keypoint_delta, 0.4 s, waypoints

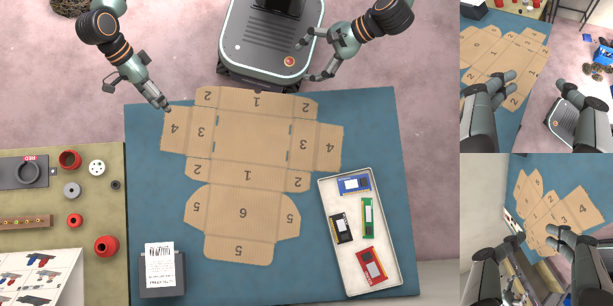R -166 1072 285, 50 68 -54, -46 73 50, 31, tips 0 -26 144, 12 23 146, -12 23 146. L 188 1093 401, -71 67 -22, -32 -2 95, 63, tips 0 41 145, 12 -40 147, -12 -40 147. Base. Camera 2161, 0 99 15, 100 0 0

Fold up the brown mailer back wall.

R500500500503494496495507504t500497502i500505501m500505501 L490500495484475526452456510t500501500i500499500m500499500
